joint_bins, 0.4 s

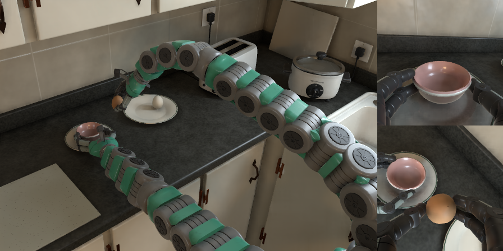R joints 35 23 -10 2 19 22 45, 941 -443 123, 60 4 -80, 41 -87 26, 36, tips 0 -27 146, 12 26 147, -12 25 147. L joints -34 33 3 0 63 2 27, 986 -334 39, 83 -53 -17, -54 -84 0, 73, tips 0 48 145, 12 -44 146, -12 -39 146. Camera 280 512 837, 31 -76 -57, -91 -41 5

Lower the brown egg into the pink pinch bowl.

103 136 129 116 103 134 162 43 128 128 128 128 128 128 128 128 128 127 128 129 128 128 128 128 117 128 128 128 128 128 128 128 128 128
